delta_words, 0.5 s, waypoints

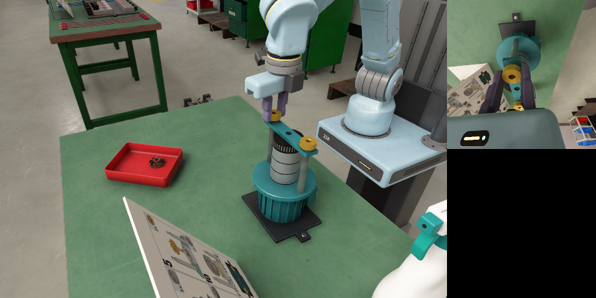R 110 304 559, 1 100 0, 84 -1 55, 27. Camera 1364, -1 58 81, 100 2 0

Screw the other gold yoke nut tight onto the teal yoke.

R near 14 tipaway 1 cw 61 close 27
